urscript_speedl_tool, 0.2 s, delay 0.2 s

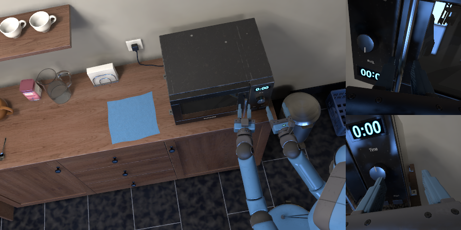R 317 1613 805, -20 0 98, 98 0 20, 69. L 165 1589 803, 8 0 100, -100 0 8, 32. Camera 2613, -10 89 44, 99 11 0

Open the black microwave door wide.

speedl(in_tool([0.000, 0.000, 0.000, 0.00, 0.00, 0.00]), a=5) # right
rq_move(68) # right
speedl(in_tool([0.001, 0.000, 0.002, 0.00, 0.00, 0.00]), a=5) # left
rq_move(168) # left
